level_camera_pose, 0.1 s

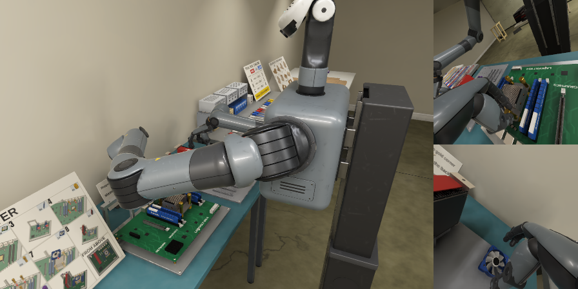R -83 648 1332, 0 100 -1, -89 0 45, 76, tips 17 0 123, 28 93 125, 6 93 125, -13 41 67. L -205 624 897, 0 100 1, -90 0 -43, 4, tips 18 -34 123, 24 -57 125, 6 -53 125, -13 -42 57. Base. Camera 702, 0 43 90, 100 0 0
R479662583500600499411500545076t500500500i500500500m500500500r500500500 L449656474500600501410500457004t500500500i500500500m500500500r500500500 B500500500

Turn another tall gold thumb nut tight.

Rt500500501 L448656474500600499400500503000t500488496i499510497m500510495
